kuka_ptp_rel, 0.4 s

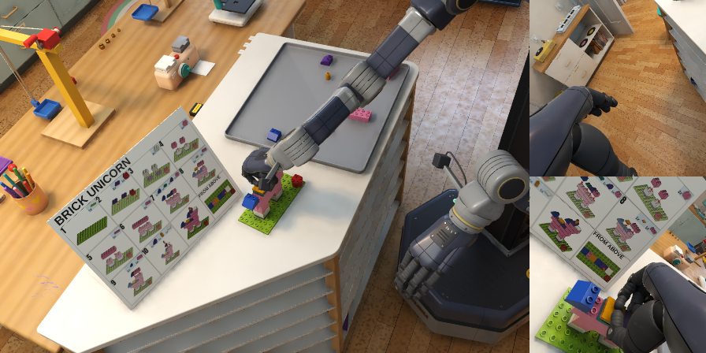R joints 6 53 -38 54 -11 -95 82, 643 -217 102, 2 -5 -100, 45 -89 5, 0, tips 18 38 106, 19 53 108, 6 43 74, -10 40 66, -21 39 60. L joints 46 52 -52 108 35 -98 26, 516 232 235, 0 0 -100, -100 0 0, 96, tips 15 12 123, 21 -106 124, 4 -106 125, -13 -107 122, -28 -104 102. Torso joints 573. Base. Camera 909 553 1139, -22 -59 -78, -86 49 -14

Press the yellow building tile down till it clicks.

R: PTP_REL {A1 -0.28, A2 -0.52, A3 -0.01, A4 -1.37, A5 -0.19, A6 1.49, A7 0.71}
R: SET_thumb({thumb_x -0.1, thumb_y 3.8, thumb_z -0.3})
L: PTP_REL {A1 -0.15, A2 0.08, A3 -0.01, A4 -0.28, A5 -0.02, A6 0.10, A7 0.00}
